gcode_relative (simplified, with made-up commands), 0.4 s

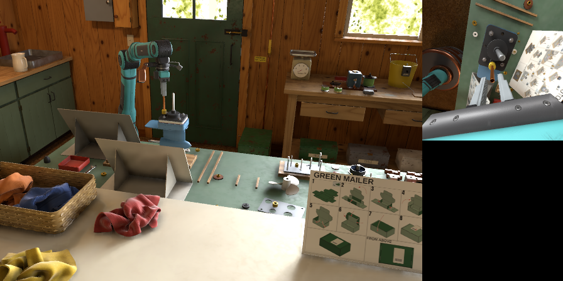R 573 475 391, 1 0 -100, 87 50 1, 24. Base. Camera 2327 1118 967, -89 -20 -41, -22 97 2

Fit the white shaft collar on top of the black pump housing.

G91 G1 X-10.9 Y16.3 Z29.3 A-2.7 B-0.7 C13.2 S47.6
